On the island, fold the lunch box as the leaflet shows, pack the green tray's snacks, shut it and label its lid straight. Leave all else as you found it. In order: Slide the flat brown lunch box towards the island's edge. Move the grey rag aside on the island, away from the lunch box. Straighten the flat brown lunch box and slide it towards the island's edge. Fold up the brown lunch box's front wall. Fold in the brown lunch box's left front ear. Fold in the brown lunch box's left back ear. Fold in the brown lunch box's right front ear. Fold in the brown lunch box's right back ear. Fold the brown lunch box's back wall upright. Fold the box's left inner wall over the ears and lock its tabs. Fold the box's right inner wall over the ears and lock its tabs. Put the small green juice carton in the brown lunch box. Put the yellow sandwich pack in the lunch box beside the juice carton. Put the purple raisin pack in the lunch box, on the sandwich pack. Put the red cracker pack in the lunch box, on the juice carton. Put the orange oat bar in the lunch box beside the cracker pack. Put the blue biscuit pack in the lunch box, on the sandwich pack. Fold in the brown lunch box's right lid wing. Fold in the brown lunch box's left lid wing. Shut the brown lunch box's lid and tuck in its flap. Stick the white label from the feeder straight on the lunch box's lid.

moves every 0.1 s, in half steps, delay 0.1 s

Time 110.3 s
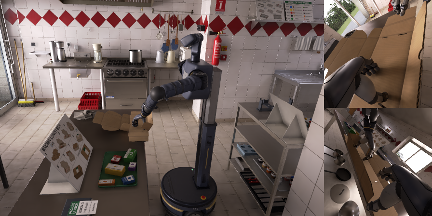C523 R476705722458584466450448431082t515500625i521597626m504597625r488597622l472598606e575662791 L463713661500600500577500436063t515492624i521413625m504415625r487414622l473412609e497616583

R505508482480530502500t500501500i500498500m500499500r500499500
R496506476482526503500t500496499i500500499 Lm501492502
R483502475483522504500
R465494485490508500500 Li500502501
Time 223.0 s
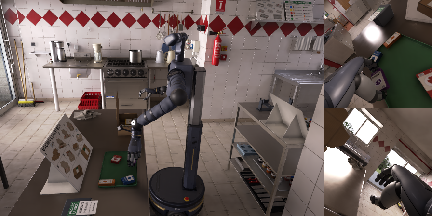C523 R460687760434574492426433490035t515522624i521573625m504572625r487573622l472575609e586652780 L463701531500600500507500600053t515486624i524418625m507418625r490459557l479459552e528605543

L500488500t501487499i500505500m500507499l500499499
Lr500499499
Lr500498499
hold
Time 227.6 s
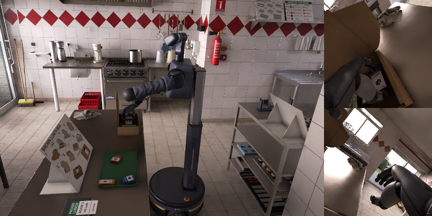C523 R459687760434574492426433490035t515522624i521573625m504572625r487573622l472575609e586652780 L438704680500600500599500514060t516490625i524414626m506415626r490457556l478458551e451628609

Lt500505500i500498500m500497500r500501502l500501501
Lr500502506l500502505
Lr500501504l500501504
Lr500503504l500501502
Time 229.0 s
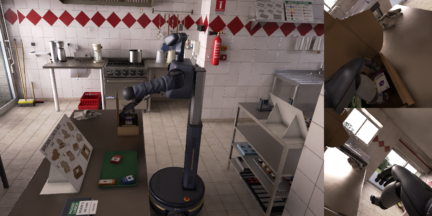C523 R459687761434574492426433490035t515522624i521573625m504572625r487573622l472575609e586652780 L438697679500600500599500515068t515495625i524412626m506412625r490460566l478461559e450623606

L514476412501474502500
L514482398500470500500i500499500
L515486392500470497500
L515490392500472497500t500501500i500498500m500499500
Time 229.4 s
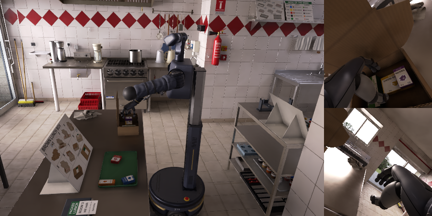C523 R459687760434574492426433490035t515522624i521573625m504572625r487573622l472575609e586652780 L441691660499600501594501534069t515495625i524411626m507411625r490460566l478461559e456620589

L512492392500472497500
L509492394500472497500t500502500m500498500
L506492393500474497500
L505494392500474497500i500499500
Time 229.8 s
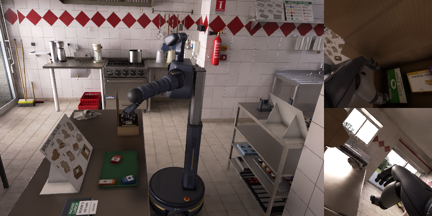C523 R459687760434574491426433490035t515522624i521573625m504572625r487573622l472575609e586652780 L443690637500600502585499553072t515497625i524410626m507410625r490460566l478461559e468616570

L502496391500474497500
L500498392499476498500t500501500i500498500m500499500
L498500392497474500500
L495500391498474501500t500502500m500498500
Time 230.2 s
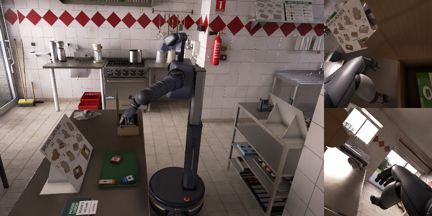C523 R460687760434574492426433490035t515522624i521573625m504572625r487573622l472575609e586652780 L444689613502600502573497568074t515498625i524408626m507409625r490460566l478461559e486612555

L491502394498474501500
L490502392497472502500i500499500
L489504393497470502500
L487506394497470502500t500501500i500498500m500499500
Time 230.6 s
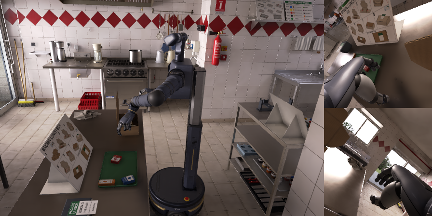C523 R460687760434574492426433490035t515522624i521573625m504572625r487573622l472575609e586652780 L442689593500600501560499580077t515499625i524408626m507407625r490460566l478461559e498610549

L484506394497470502500
L484508394497470502500t500501500m500499500
L483510395498468501500
L482512398500466500500t500501500m500499500
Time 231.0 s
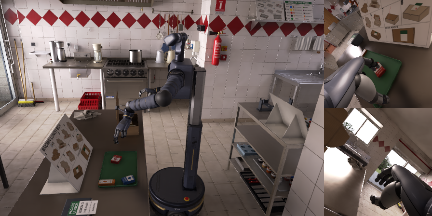C523 R460687760434574492426433490035t515522624i521573625m504572625r487573622l472575609e586652780 L439691567499600499538501592079t514501625i524406626m507406625r490460566l478461559e508609546

L485516408500470500500
L486518424502476499500
L492514457502486499500
hold
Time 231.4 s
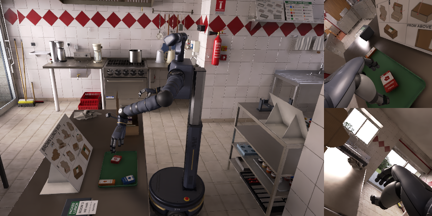C523 R459687760434574492426433490035t515522624i521573625m504572625r487573622l472575609e586652780 L436695548500600501518499598081t514501625i524406626m507405625r490460566l478461559e507610546

L500500500497498500500
L501498502e493492500
hold
hold
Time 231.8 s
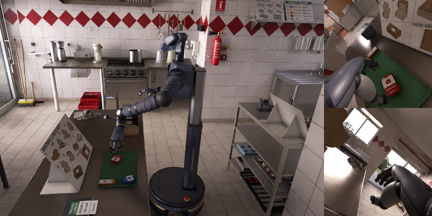C523 R460687760434574492426433490035t515522624i521573625m504572625r487573622l472575609e586652780 L436695548500600500517500599081t514501625i524406626m507405625r490460566l478461559e506609546

hold
L499534498
L499564498
L499568498
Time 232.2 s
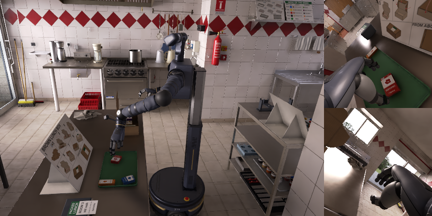C523 R460687760433574492426433490035t515522624i521573625m504572625r487573622l472575609e586652780 L436700548500600500517500599081t514501625i524406626m507405625r490460566l478461559e503611547

L497554500
L499542498
L502532499
L501518502
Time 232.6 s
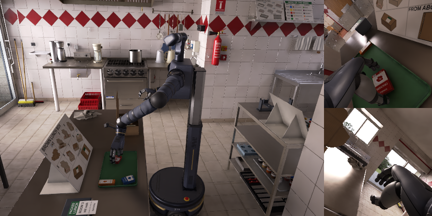C523 R459687760434574492426433490035t515522624i521573625m504572625r487573622l472575609e586652780 L435711547500600500517500599081t514501625i524406626m507405625r490460566l478461559e499614549

hold
hold
Lt501498500i500502500m500502500
Lt501496501i500501500
Lt501489501i499504501m500506500r500500498l501500498
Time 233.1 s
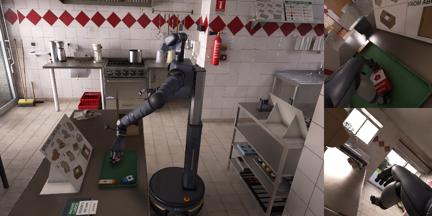C523 R459687760434574492426433490035t515522624i521573625m504572625r487573622l472575609e586652780 L435712548500600500517500599079t515500625i524407626m507406625r490460566l478461559e498614549

Lt501482500i499508500m500510499r500500497
Lt500482499i499509500m500510499r500500497l501500497
Lt499508499i501497499m500496500r500500502l500500502
L500500497500498500500t499513498i501494499m500494500r500500502l500500502
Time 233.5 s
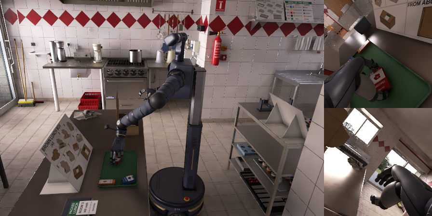C523 R460687760434574492426433490035t515522624i521573625m504572625r487573622l472575609e586652780 L435712548500600500517500599061t516489625i523412626m506413625r490460563l479461557e498614549

Lt499514498i501494499m500494500r500500502
L500500500t500505499i500498500m500498500r500500501l500500501
Lt500499500i500501500m500501500
Lt500491501i499505500m500504500
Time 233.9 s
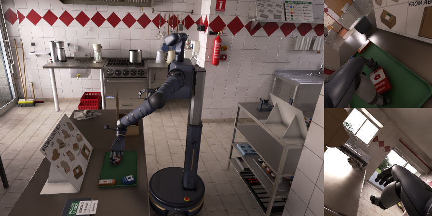C523 R460687760434574492426433490035t515522624i521573625m504572625r487573622l472575609e586652780 L435712547500600500516500599080t515502624i524407625m507407625r490460566l479461559e498614549

Lt500496500i500503500m500503500
Lt500492500i500504500m500504500r500500499l500500499
Lt500499500i500501500m500500501r499500500l501500500
Lt500495500i500504500m500503500r500500499
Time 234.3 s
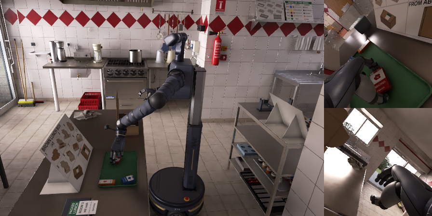C523 R459687760434574492426433490035t515522624i521573625m504572625r487573622l472575609e586652780 L435712547500600500516500599067t515493624i524412625m506411625r490460566l479461559e498614549

Lt500498500m500504500r500500501l500500501
Lt500495500m500502499r501500500l499500500
Lt501488500i500506500m500505500r500500498l500500498
Lt501481499i499509500m500508499r500500497
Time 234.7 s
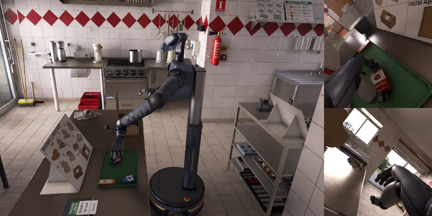C523 R459687760434574492426433490035t515522624i521573625m504572625r487573622l472575609e586652780 L435712547500600500516500599062t515490624i524414625m506413625r490460565l478461559e498614549

Lt501479498i499511500m500510499r500500497l501499497
Li499512500m500511499r500500497
L500498500t501481498i499511500m499510499r500500497l501499498
L500492500t501482498i499510500m499509499r500500497l500500498
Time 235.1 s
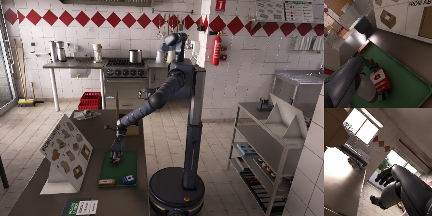C523 R459687760434574492426433490035t515522624i521573625m504572625r487573622l472575609e586652780 L435712547500600500516500599059t515489625i524415626m506415625r490460561l479460556e498614549

L500482500t501483498i499509499m500508499r500500497l500500498
L500470500t501484498m500507499l500500498
L500460500i500508499r500499497l500499498
L501454502t501485499l500499498
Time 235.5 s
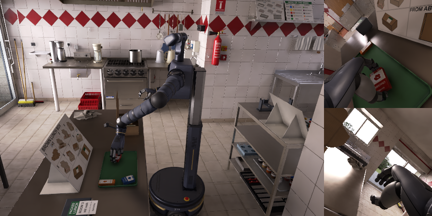C523 R459687760434574492426433490035t515522624i521573625m504572625r487573622l472575609e586652780 L435706548500600500516500599059t515489624i523415625m506415625r491460558l479460553e501612548

L500452500t501486499i500507500m500506499l500499498
L500470500t500488499i500506500m500505499r499499499
hold
L500500500t500489499r499498499
